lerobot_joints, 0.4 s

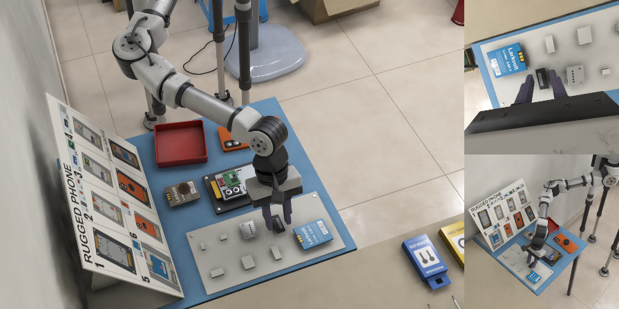R joints 48 79 -90 85 -114 73 40, 892 -50 33, 35 0 -94, -1 -100 -1, 32. Torso joints 620. Camera 1444 -333 1126, -56 18 -81, 34 94 -2
{"j1.pos": 47.8, "j2.pos": 79.1, "j3.pos": -89.6, "j4.pos": 84.6, "j5.pos": -113.6, "j6.pos": 72.8, "j7.pos": 39.5, "grip.pos": 29, "t1.pos": 619.8}

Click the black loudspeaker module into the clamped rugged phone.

{"j1.pos": 47.8, "j2.pos": 78.7, "j3.pos": -89.8, "j4.pos": 84.4, "j5.pos": -114.0, "j6.pos": 72.4, "j7.pos": 39.5, "grip.pos": 12, "t1.pos": 619.8}
